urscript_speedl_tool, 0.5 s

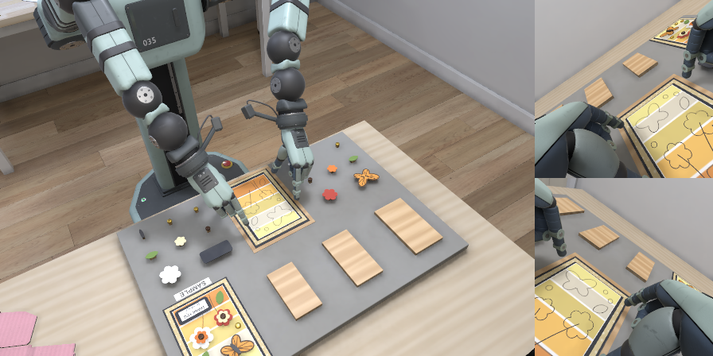R -100 659 544, 27 95 17, 51 1 -86, 54, tips 12 -6 105, 12 85 105, 5 36 63, -8 34 55. L 6 659 607, -28 95 -15, -51 -1 86, 54, tips 13 6 105, 13 -84 105, 5 -37 62, -9 -34 55. Base. Camera 1516, -4 73 68, 100 5 0

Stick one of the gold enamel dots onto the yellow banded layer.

speedl(in_tool([-0.005, -0.002, -0.012, 0.00, 0.00, 0.00]), a=5) # right
rq_move(86) # right
set_thumb([0.000, 0.000, 0.000]) # right
set_index([0.000, 0.000, 0.000]) # right
set_middle([0.000, 0.000, 0.000]) # right
set_ring([0.000, 0.000, 0.000]) # right
speedl(in_tool([-0.007, 0.002, -0.013, 0.00, 0.00, 0.00]), a=5) # left
rq_move(86) # left
set_thumb([0.000, 0.000, 0.000]) # left
set_index([0.000, 0.000, 0.000]) # left
set_middle([0.000, 0.000, 0.000]) # left
set_ring([0.000, 0.000, 0.000]) # left
set_base([0.000, 0.000, 0.000])
